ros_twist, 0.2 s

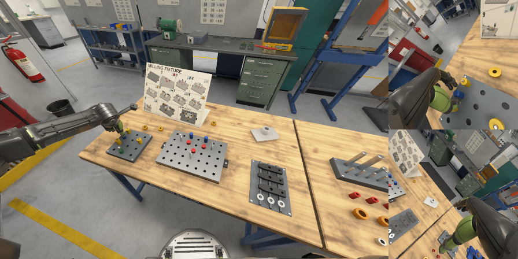R 311 -471 476, 0 0 -100, 100 0 0, 96, tips 15 -12 123, 21 106 124, 4 106 125, -13 107 122, -28 104 102. L 575 365 62, -1 0 -100, -77 -64 1, 28, tips 15 -25 124, 23 -68 125, 6 -68 125, -10 -40 66, -22 -39 60. Base. Head -1 46. Camera 103 -2 570, 69 -1 -72, -2 -100 0

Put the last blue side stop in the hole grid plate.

right_twist: {linear: {x: 0.000, y: -0.002, z: 0.000}, angular: {x: 0.00, y: 0.00, z: 0.00}}
right_gripper: {position: 0.096}
right_thumb: {thumb_x: 0.000, thumb_y: 0.000, thumb_z: 0.000}
right_index: {index_x: 0.000, index_y: 0.000, index_z: 0.000}
right_middle: {middle_x: 0.000, middle_y: 0.000, middle_z: 0.000}
right_ring: {ring_x: 0.000, ring_y: 0.000, ring_z: 0.000}
right_little: {little_x: 0.000, little_y: 0.000, little_z: 0.000}
left_twist: {linear: {x: 0.000, y: -0.001, z: -0.033}, angular: {x: 0.00, y: 0.00, z: 0.00}}
left_gripper: {position: 0.028}
left_thumb: {thumb_x: 0.000, thumb_y: 0.000, thumb_z: 0.000}
left_index: {index_x: 0.000, index_y: 0.000, index_z: 0.000}
left_middle: {middle_x: 0.000, middle_y: 0.000, middle_z: 0.000}
left_ring: {ring_x: 0.000, ring_y: 0.000, ring_z: 0.000}
left_little: {little_x: 0.000, little_y: 0.000, little_z: 0.000}
cmd_vel: {linear: {x: 0.000, y: 0.000}, angular: {z: 0.00}}
head: {pan: 0.00, tilt: 0.00}
